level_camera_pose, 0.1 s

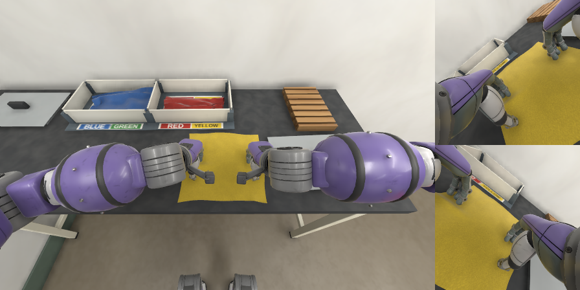R 106 456 242, 0 100 0, -5 0 100, 46, tips 15 16 125, 21 73 126, 4 80 126, -12 73 122. L -64 455 248, 1 100 1, -14 1 -99, 51, tips 14 -10 125, 21 -72 125, 4 -79 126, -12 -73 122. Base. Head 0 54. Camera 471, 0 81 58, 100 0 0
R527614310500600500495500600046t500500500i500500500m500500500r500500500 L484614312501600501486501401051t500500500i500500500m500500500r500500500 B500500500 E500500

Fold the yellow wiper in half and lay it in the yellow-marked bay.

R527615310500600500495500600037t501505499i500496499m500496499r500497500 L484615312501600501486501401027t502477496i500509498m500507498r500501500
